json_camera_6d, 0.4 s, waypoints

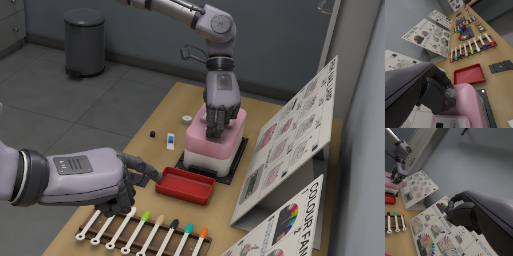R -96 107 693, 35 66 66, 83 -54 11, 0, tips 32 78 95, 26 110 122, 5 41 64, -11 37 59, -27 36 54. L 43 2 1218, -11 84 54, -13 -55 83, 18, tips 14 -31 124, 22 -64 125, 5 -65 125, -12 -41 58, -27 -39 53. Base. Camera 759, 10 -84 -53
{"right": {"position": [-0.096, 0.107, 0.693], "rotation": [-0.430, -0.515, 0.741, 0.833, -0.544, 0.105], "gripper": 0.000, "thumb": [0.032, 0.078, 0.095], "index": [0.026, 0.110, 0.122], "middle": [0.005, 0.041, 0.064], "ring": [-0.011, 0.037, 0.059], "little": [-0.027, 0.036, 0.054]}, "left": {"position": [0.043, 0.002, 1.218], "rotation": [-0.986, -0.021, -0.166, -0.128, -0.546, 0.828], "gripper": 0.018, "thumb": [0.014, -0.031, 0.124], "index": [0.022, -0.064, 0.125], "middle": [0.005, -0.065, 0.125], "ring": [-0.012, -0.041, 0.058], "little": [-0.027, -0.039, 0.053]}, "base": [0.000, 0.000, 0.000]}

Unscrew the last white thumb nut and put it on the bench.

{"right": {"position": [-0.096, 0.107, 0.693], "rotation": [-0.429, -0.514, 0.742, 0.833, -0.543, 0.105], "gripper": 0.000, "thumb": [0.032, 0.079, 0.095], "index": [0.027, 0.110, 0.122], "middle": [0.005, 0.041, 0.064], "ring": [-0.011, 0.037, 0.058], "little": [-0.027, 0.036, 0.054]}, "left": {"position": [0.042, 0.003, 1.217], "rotation": [-0.564, 0.393, -0.726, -0.819, -0.373, 0.435], "gripper": 0.004, "thumb": [0.018, -0.057, 0.114], "index": [0.021, -0.051, 0.121], "middle": [0.005, -0.052, 0.119], "ring": [-0.012, -0.041, 0.057], "little": [-0.027, -0.040, 0.051]}, "base": [0.000, 0.000, 0.000]}
